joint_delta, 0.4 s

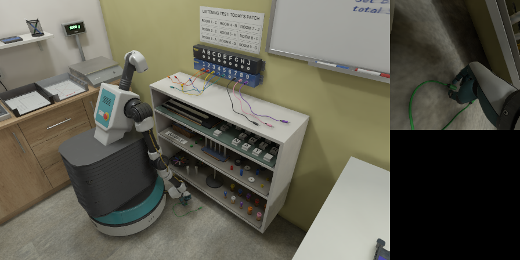R joints 26 15 30 127 -13 -144, 294 -312 17, -2 -27 -96, 94 33 -12, 9, tips 15 29 124, 15 64 126, 7 43 74, -10 41 66, -21 39 59. Torso joints 13. Base. Camera -493 -1199 1549, 59 56 -58, 68 -74 -3

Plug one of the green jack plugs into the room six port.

R491494528430518569493t500505500i501495500m500500499r500500500l500500500
